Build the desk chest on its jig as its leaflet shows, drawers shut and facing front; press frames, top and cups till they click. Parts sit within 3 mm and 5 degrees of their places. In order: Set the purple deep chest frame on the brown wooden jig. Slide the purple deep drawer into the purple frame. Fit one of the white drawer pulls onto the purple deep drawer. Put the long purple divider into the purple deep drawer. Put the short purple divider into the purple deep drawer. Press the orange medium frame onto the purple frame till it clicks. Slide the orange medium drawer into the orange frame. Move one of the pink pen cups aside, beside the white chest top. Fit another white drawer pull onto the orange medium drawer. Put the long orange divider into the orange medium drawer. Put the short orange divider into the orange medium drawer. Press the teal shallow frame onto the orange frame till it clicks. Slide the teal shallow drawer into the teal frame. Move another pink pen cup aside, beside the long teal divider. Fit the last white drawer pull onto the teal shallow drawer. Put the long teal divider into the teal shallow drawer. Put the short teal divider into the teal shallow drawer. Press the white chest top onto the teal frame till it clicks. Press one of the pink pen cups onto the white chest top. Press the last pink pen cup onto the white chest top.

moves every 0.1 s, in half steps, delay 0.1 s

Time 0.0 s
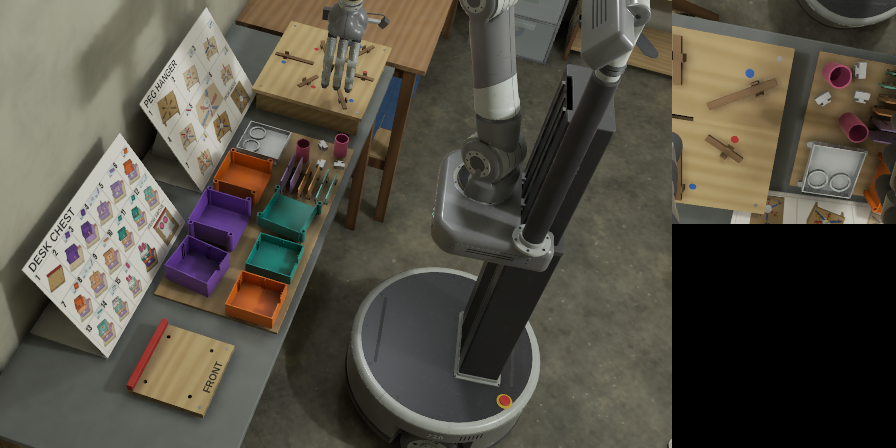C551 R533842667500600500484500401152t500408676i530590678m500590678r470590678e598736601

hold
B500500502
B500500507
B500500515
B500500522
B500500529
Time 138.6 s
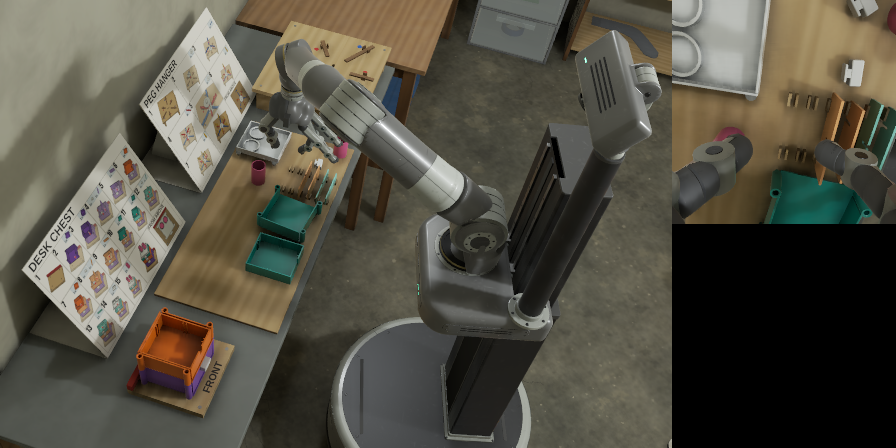C551 R507879624500600500599500484048t500463675i530625657m500535678r470624657e532766540

R577540534500496500500
R550538522
R524538509
R509536504
R502532501
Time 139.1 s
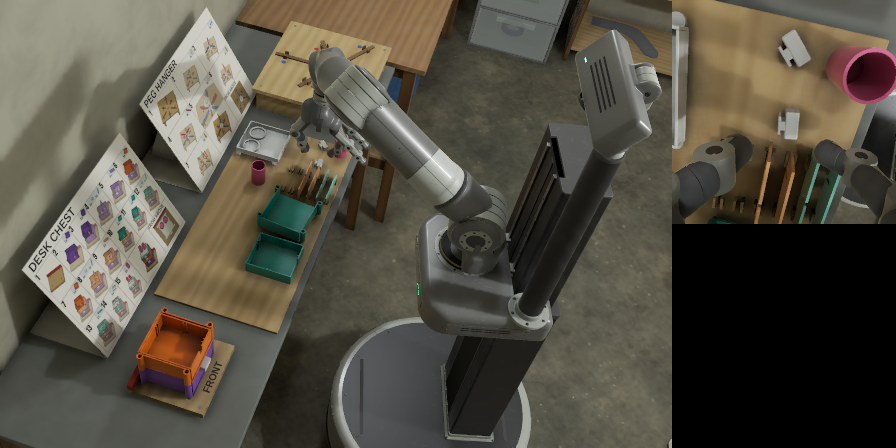C551 R522890630500600499599500486048t500463675i530625657m500535678r470624657e532769548

R500518500
hold
hold
hold
R500502500t500503500m500496500
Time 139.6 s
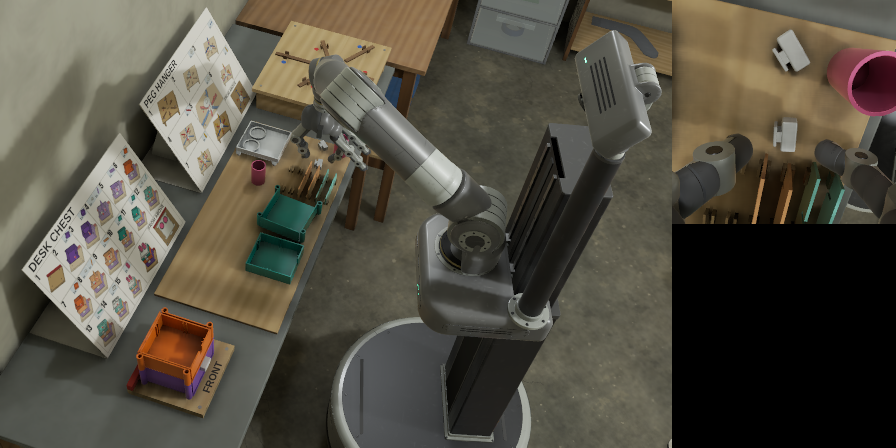C551 R522893630500600500599500486048t500463675i530625657m500535678r470624657e531770548

R500504500500502500500t500504500m500495500
R500504500
R500504500500502500500t500504500m500495500
R500504500t500504500m500496500
R500506500
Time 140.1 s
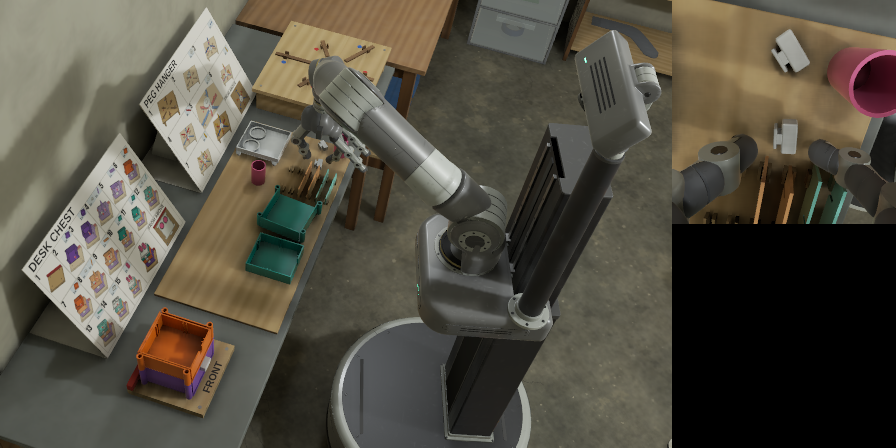C551 R522895630500600500599500485036t500468675i530625657m500528678r470624657e530771549

R500514500t500500501
R500522500t500504499i500497502m500493498r500497502
R500522500t500501500i500499500m500498500r500501500
R500516500t500506499i500497503m500492498r500497503
R500508500t500501500i500502499m500499500r500502499
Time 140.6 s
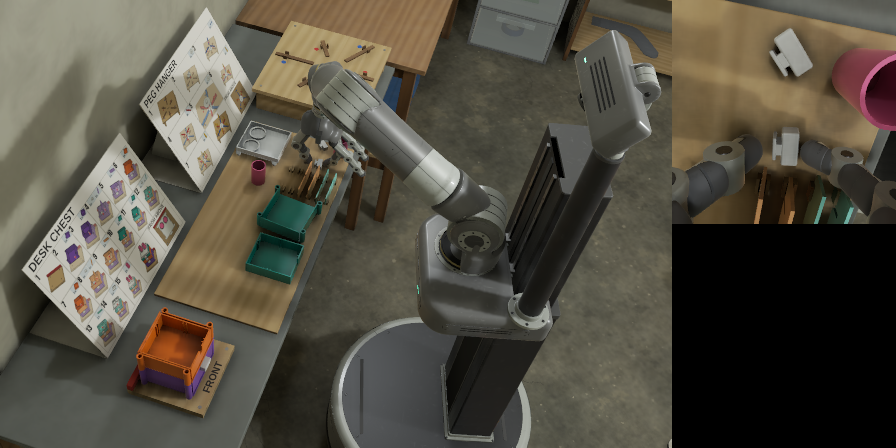C551 R522900630500600500599500485028t500472675i530623658m500523677r470624658e529773550

R500502500t500500501i500502499m500503501r500501499
hold
Rm500504501
Rt500503501m500497501
Rt500504500
Rt500505500m500495500
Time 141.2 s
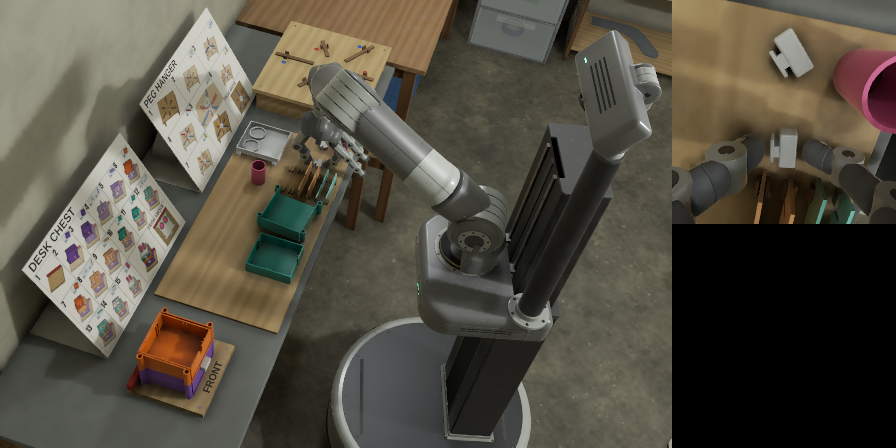C551 R522899630500600500599500485028t500473676i530624658m500524678r470624657e529773550

Rt500505500m500494500
Rt500505500
Rt500505500m500495500
Rt500501499m500498499
Rt500505498i500499500m500491497r500497503
